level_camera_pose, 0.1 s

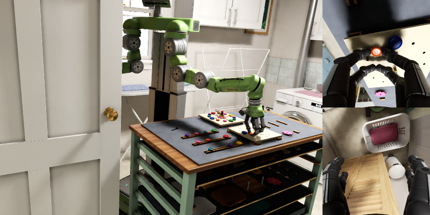R -574 418 1747, 0 100 0, 34 0 -94, 126, tips 18 -74 147, 18 74 147, -18 74 147, -18 -74 147. L 505 467 1296, 17 98 6, -33 0 94, 19, tips 18 17 147, 18 -18 147, -18 -8 143, -18 7 143. Base. Camera 522, 2 27 96, 100 -6 0
R356604687500600500534500406126t500500500i500500500m500500500r500500500 L626617574517598506467500594019t500500500i500500500m500500500r500500500 B500500500

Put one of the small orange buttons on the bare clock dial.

L626616574517598506467500594022t500502500i500499500m500497500r500503500
